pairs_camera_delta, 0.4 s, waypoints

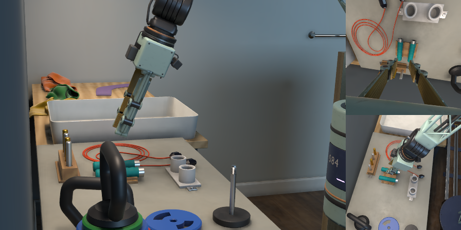R -134 23 1384, -40 89 21, 21 31 -93, 44. Camera 494, 2 -97 -23

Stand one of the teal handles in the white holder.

position x=-3 y=+60 z=+50 rotation rx=-4.1 ry=-1.4 rz=-4.1
